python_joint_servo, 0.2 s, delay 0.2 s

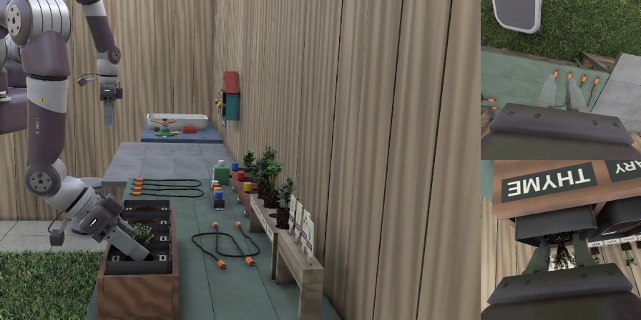R joints 51 54 39 92 -49 -53 -6, 413 -411 123, 76 2 -65, -3 100 0, 45. L joints 51 17 34 104 0 25 -51, 273 451 263, 0 0 -100, 0 100 0, 24. Torso joints 870. Base. Camera 454 -1405 495, 15 97 -19, 99 -14 4
right.servo_j([0.895, 0.947, 0.688, 1.612, -0.858, -0.932, -0.109])
right.gripper.move(0.045)
left.servo_j([0.891, 0.296, 0.595, 1.819, -0.005, 0.429, -0.888])
left.gripper.move(0.024)
torso.move(0.870)
base.move(0.000, 0.000, 0.000)

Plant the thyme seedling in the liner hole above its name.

right.servo_j([0.896, 0.947, 0.689, 1.610, -0.860, -0.929, -0.120])
right.gripper.move(0.055)
